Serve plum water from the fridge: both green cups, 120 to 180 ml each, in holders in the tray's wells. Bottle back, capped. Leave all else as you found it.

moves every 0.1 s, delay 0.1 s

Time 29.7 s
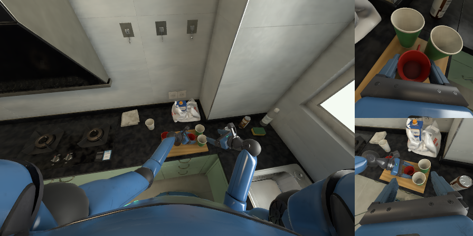C552 R555658344456565563582500557087e552652240 L531713368567567532543500410073e461646280 E502553

L499507499
L499507499
L500505500
L500504500
hold
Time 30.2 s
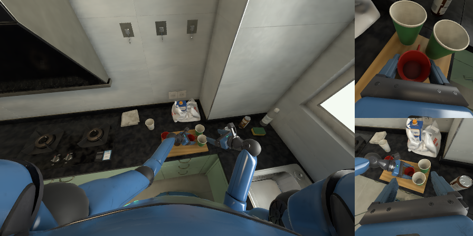C552 R555658344456565563582500557087e552652240 L531717368567566532543500410073e462645282 E502553

hold
L500500500
hold
L500500500500500500514
hold
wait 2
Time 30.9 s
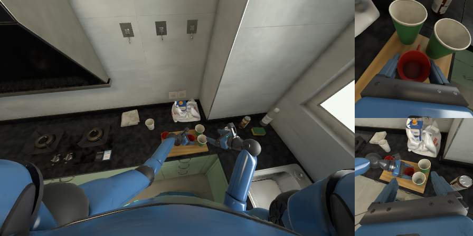C552 R555658344456565563582500557087e552652240 L531717368567567532543500410074e462645282 E502553

hold
hold
L499497499
L497489498
L493479497
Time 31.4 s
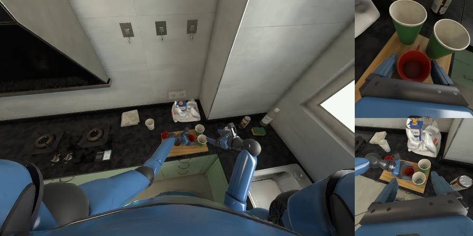C552 R555658344456565563582500557087e552652239 L530716367567567532543500410087e462645282 E502553

L489470496
L484467496500499500500
L472474498500495500500
L460483502501492499500
L454490504501491499500
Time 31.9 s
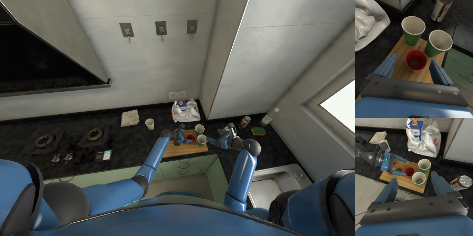C552 R555658344456564563582500557087e552652240 L519702366565567536548500412087e456649272 E502553

L451493504501490499500
L450495504501490499500
L451495505501490499500
L451495505500489499500
L452496504500490499500
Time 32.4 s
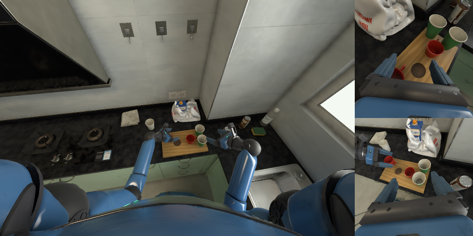C552 R555658344456565563582500557087e552652240 L492698368559564549564500423087e449651261 E502553

L460496504501492500500
L470497503501493500500
L485499502
L496499501
hold
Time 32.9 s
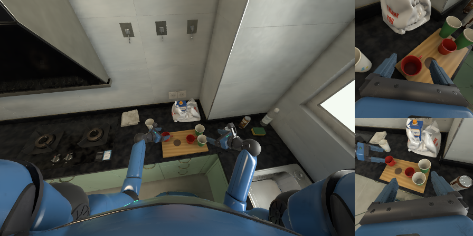C552 R555658344456565563582500557087e552652240 L476696370553563556572500431087e447652257 E502553

hold
L502509502
L504519504
L505525506
L506528507
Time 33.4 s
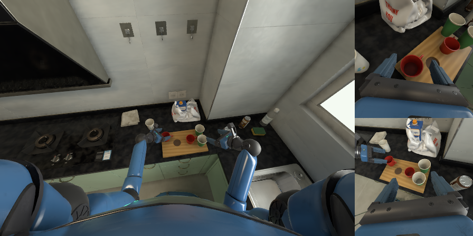C552 R555658344456565563582500557087e552652240 L477702371553564556572500431087e447652259 E502553

L506527506
L505523505
L503517503
L502510502
L501505500
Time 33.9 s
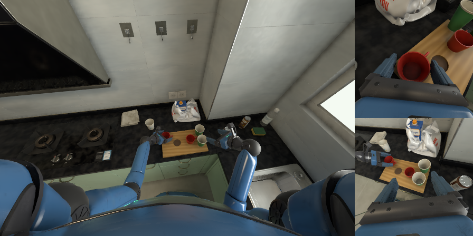C552 R555658344456565563582500557087e552652239 L480714374553564556572500431087e447651265 E502553

hold
hold
hold
L500500500499500500497
hold
hold
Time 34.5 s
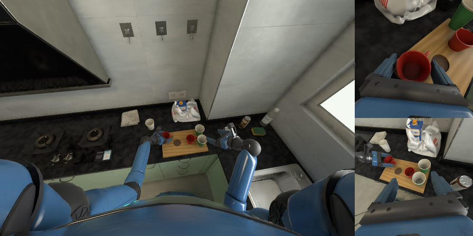C552 R555658344456565563582500557087e552652240 L480715374553564555572500431087e448651266 E502553

hold
L500499500501500500497
hold
L500500500500500500497
hold
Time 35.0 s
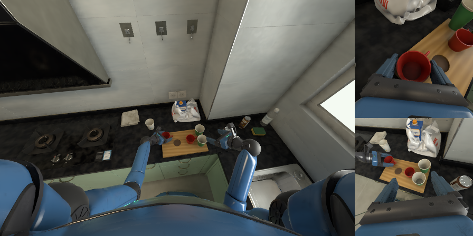C552 R555658344456565563582500557087e552652240 L480715374553564556572500431078e448651266 E502553

L500500500500500500497
hold
L500499500500500500497
hold
L502495499
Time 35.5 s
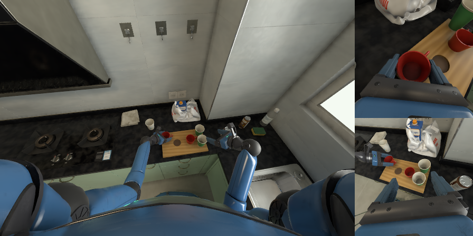C552 R555658344456565563582500557087e552652240 L480715374553564556572500431073e448651266 E502553

L506485497499500499497
L517482493500502499500
L533490487500504500500
L543497483500505500500
L546500481500505500500
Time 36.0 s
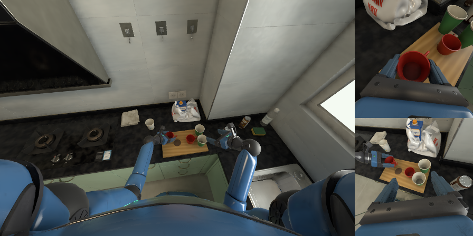C552 R555658344456565563582500557087e552652240 L488709371555564554570500429072e449651262 E502553

L536504485500504500500
L519509492
L506509497
hold
hold
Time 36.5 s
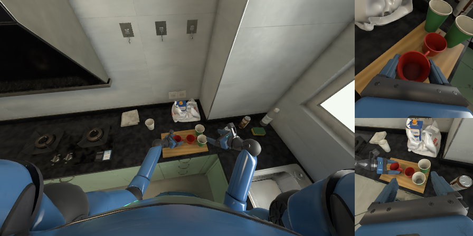C552 R555658344456565563582500557087e552652239 L503713365558564551566500425072e450651261 E502553

hold
hold
L500503500
L500506500
L500507500
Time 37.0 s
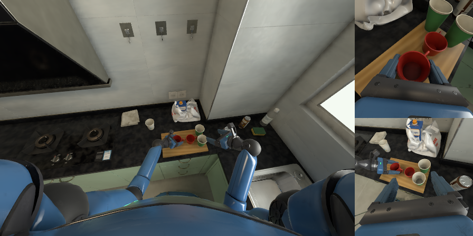C552 R555658344456565563582500557087e552652240 L503714365558564551566500425072e450651261 E502553

L500507500
L500505500
L500504499
hold
hold
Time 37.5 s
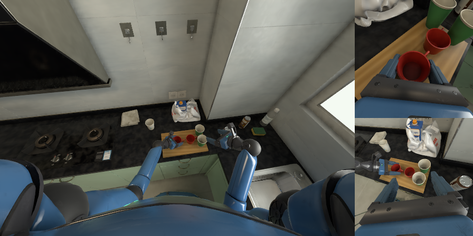C552 R555658344456565563582500557087e552652240 L503717365558564551566500425072e451651262 E502553

hold
R500500500500500500504 L500500500500501500516
hold
hold
hold
hold
